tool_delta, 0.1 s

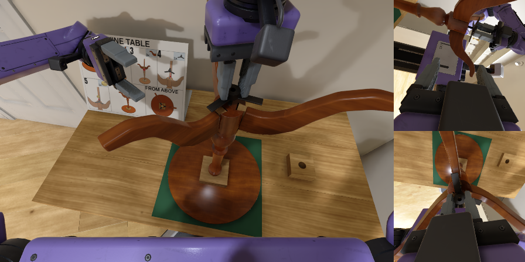R 60 222 222, 0 100 0, 98 0 17, 24. L -135 277 302, 75 -2 -66, 5 -100 8, 80. Base. Head 0 58. Camera 639, 0 85 53, 100 0 0

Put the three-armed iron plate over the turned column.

R500500506500500500476 L500500500 B500500500
